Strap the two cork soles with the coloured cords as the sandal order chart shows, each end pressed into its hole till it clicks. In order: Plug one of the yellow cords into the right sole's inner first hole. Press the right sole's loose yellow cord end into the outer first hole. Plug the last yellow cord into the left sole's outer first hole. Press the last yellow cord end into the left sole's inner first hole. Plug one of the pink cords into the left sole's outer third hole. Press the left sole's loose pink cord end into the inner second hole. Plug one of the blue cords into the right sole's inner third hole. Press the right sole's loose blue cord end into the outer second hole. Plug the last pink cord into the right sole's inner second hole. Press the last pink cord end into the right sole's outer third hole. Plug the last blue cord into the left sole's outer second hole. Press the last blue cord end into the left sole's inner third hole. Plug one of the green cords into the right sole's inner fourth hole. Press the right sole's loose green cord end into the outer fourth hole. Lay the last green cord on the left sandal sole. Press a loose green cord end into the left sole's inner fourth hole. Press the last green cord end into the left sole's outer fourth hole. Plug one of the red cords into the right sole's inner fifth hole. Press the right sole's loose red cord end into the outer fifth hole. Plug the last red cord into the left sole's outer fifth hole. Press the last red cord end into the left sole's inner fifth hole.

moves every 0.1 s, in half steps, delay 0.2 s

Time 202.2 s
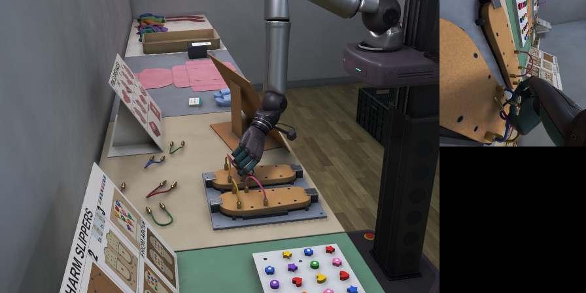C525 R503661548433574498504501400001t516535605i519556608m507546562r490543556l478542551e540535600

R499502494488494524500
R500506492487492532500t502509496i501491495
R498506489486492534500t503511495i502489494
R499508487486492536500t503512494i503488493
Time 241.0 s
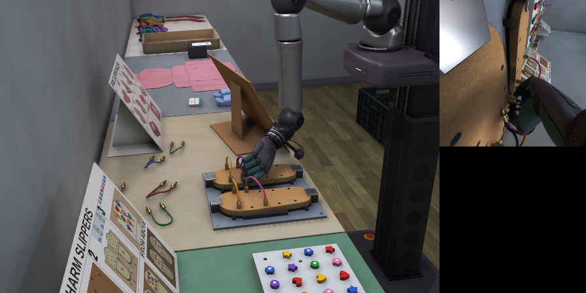C525 R506664546417555498504503400000t516537606i518557610m507545562r490543556l478542550e544545581

hold
R504510511
hold
hold
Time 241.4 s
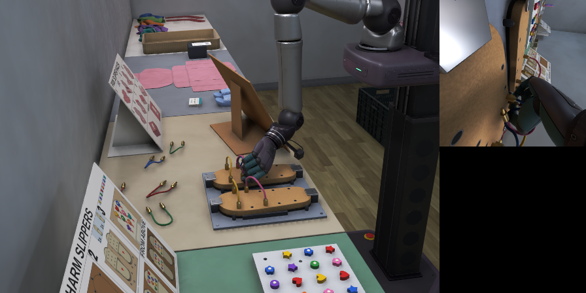C525 R506664546417555498504502400000t516537606i518558610m507545562r490543556l478542550e544545581

R503506507
R503504505i505478484e496502507
R503502505t504514492i504484489m500499503r500499502l500499501e496502507
R501500504t502503498i501495495m500498507r499500504l501499503e499498504
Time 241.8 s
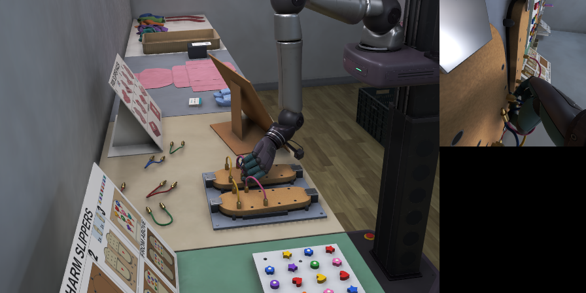C525 R506665546417555498504502400000t516537606i518558610m507545562r490543556l478542550e544545582

R498490502t502495502i500504498m499500508r500498507l501497506e502490502
R492480498t502494502i500505498m499500510l501498507
R490470498t501494502i499505499m500500508
R492470498t501496500m500499504r500500502
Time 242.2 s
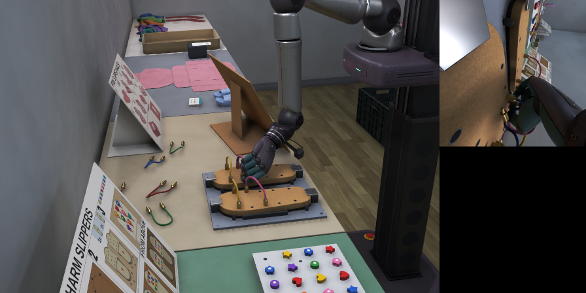C525 R506664546417556498504503400000t517536606i518558608m507544568r490542560l479540554e544544582

Rt500498499i499500500r500500502l500500501
Rt500500499i500499500m500500499l500500501
Rt499501499r500500502
R502496502r500499501
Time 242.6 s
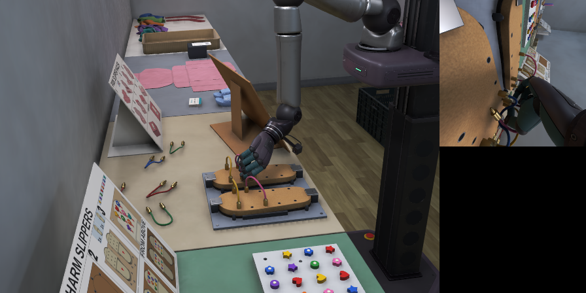C525 R505660546417556498504503400008t518530607i518563608m506543575r490541564l479539559e545540583

Rt500501500
hold
hold
hold
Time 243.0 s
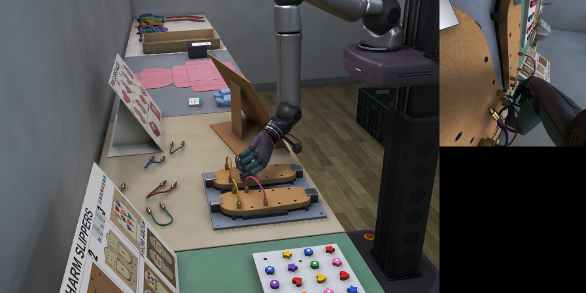C525 R505660545417556498504503400007t517531606i518563608m506543574r490540566l479539559e545540583

hold
hold
hold
hold
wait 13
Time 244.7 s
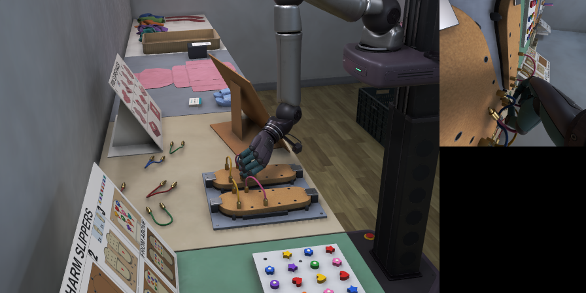C525 R505660545417556498504503400007t518531607i518563608m506543574r490540566l479539559e545540583

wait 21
R500498502t500504500i501495500
Rt500505500
R500500502i501495500
R501504502i500495500
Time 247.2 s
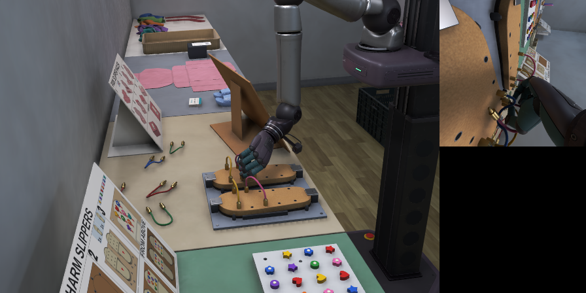C525 R505660545417556498504503400002t518534607i519559608m506543574r490540566l479539559e545540583

R503506503i500495500
R503506503t500502500i500495500
R503506503t500498500i500499500
R503506503t501505497i501494496m500500499r500500499
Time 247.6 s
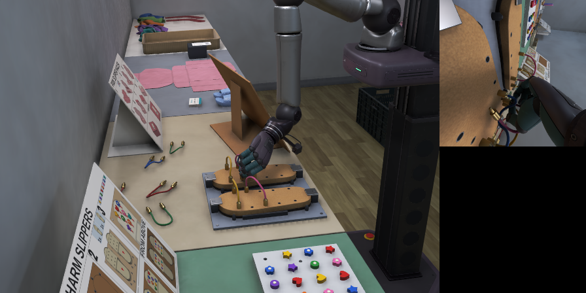C525 R505660546417556498504503400000t517536607i519555609m506543574r490540566l479539559e544540583

R503508505t502513492i503487491m500500497r500500497l500501498
R503508505t503520487i504481486l501500497
R503510505m500500497r500500497l501500497
R505512505m500500497r500500497l501501497
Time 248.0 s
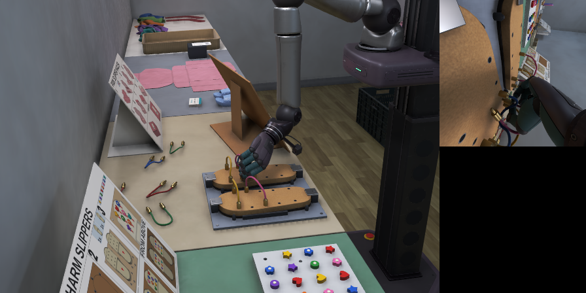C525 R505661546417555498504503400000t517536606i519555608m506544572r490540564l479539558e544541583

Rm500500497r500500497l500500498
Rt504518489m500500497r500500497l500500498
Rm500500497r500500497l500500498
hold
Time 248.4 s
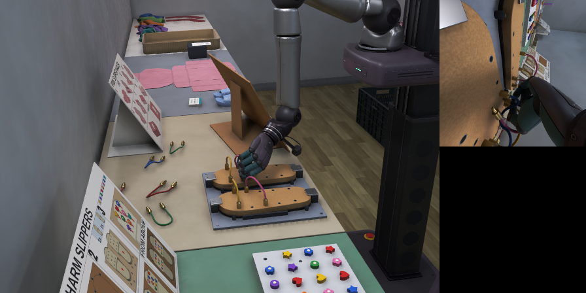C525 R504661545417555498504503400000t516538605i519553607m506544568r490540560l479539555e544542583

Rt504518489i504482487m500500497r500501498l500501498
hold
R507504504m500500497
R506498501m500501498r499501499l500501499
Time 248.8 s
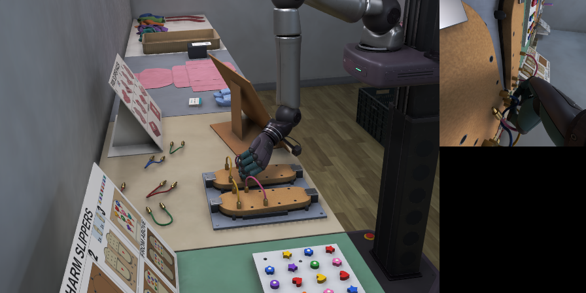C525 R504661545417555498504503400000t516538605i519553607m507544565r491540558l479540552e544542583

R506492501t504516490i504484489m500501499r499501500l500501500
R504490501t503508495i502493494m500500504r500500503l500500502
R504490501t501498500i499504499m500499509r500501505l500499503
Rt501494501i499509500m500500508r500499507l501498506
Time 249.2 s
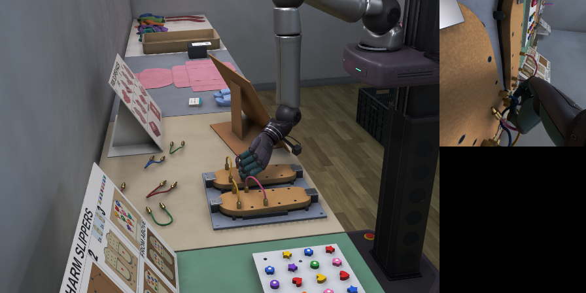C525 R504661545417556498504503400000t517538605i519553607m507545563r490541557l478541552e544541583

Rt500493501i497508500m500500507
Ri499506501l500499504
Rt500499501i500502501m499500503r500500502l500500502
Rt500504500i501495500
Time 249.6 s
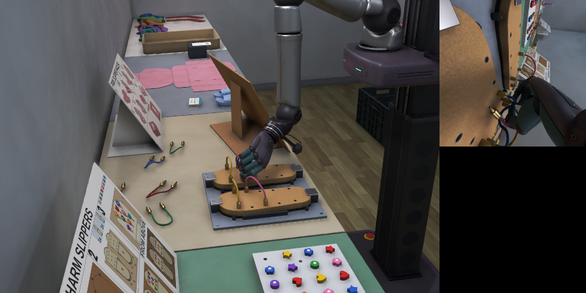C525 R505660545417556498504503400005t518533606i518561607m507544573r490540564l479539558e545540583

R501498502m500500501
Rt500504500i500495500
Ri500495500
Ri500495500
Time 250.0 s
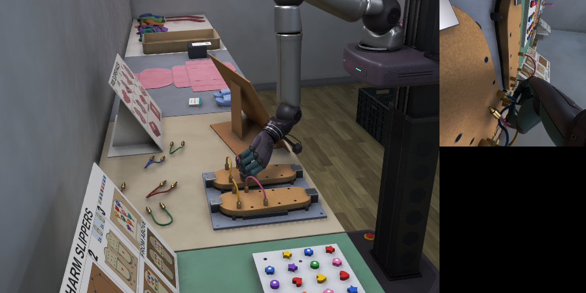C525 R505660545417556498504503400000t518536606i519558608m506544574r490540566l479539559e545540583

Rt500501500i501495500
R501498502t500498499i500499499
Rt501505497i502493496m500500498r500500499l500500499
Rt501511493i502488492m500500497r500500497l501500497
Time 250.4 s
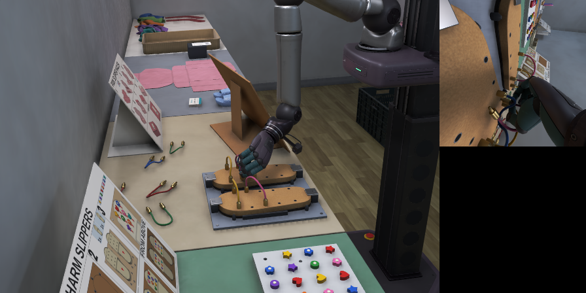C525 R505660545417556498504503400000t517536607i519554609m507544575r490540566l479539559e545540583

Rt502515492i503485491m500500497
Rt502517491i502484489m500500497r500500497
R503504503t502517490i503484488m500500497r500500497l501500498
R503504503t503519488i504483487m500500497l500500498
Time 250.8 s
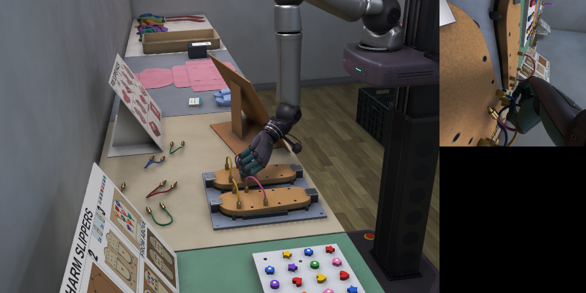C525 R504660545417556498504503400000t518538605i520552608m507544572r490540563l479539557e545540583

R503506503i504482487m500500497r500500497l500500498
R505508503m500500497l500500498
R507510504m500500497r500501497l500501498
R507512504m500500497l500501498
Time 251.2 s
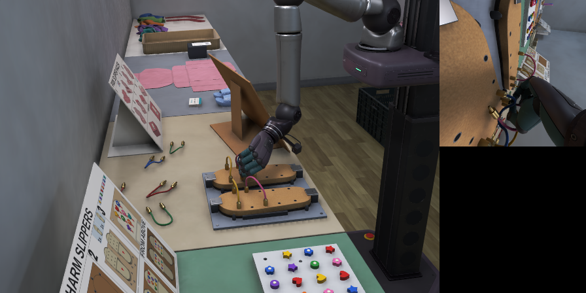C525 R504660545417555498504503400000t517538606i519552608m507544568r490540560l479539554e545540583

R509512504m500500497r500501498
R509514504r500501498l500501499
R509516504m500501498l500501499
R509518504r499501499
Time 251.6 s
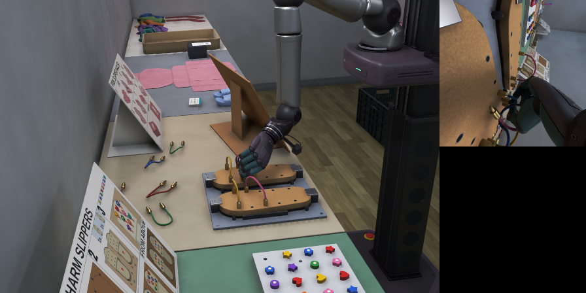C525 R504660545417555498504503400000t517538606i519552608m507544564r490541557l479540552e544541583

R507514504t503519488r499501499l500501499
R509512504
hold
Rr500501500
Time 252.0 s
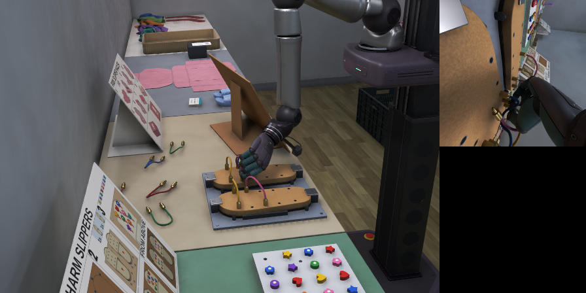C525 R505661545417555498504503400000t517539606i519552608m507545563r490542556l478542551e544542582

hold
hold
R505506503t503517489i504484488m500500501r500500501l500500501
R503500503t502509495i502493494m500500502r500499502l500500503
R503498503t501494500i499509499m500499506r500499505l501498506
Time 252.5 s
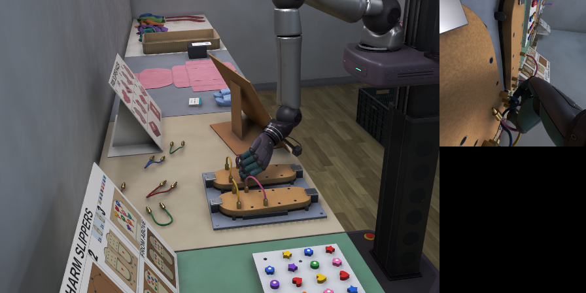C525 R505661545417555498504503400000t517539606i519552608m507545563r490543556l478542551e544542582

R507496504t500490501i498514500m500497509r500498505l501498505
R518490504t499488502i496514500m500499508
R523478505498500500500m499500506r500500502l500500502
R537462519499496487500t499497500i499502500r500500502l500500502
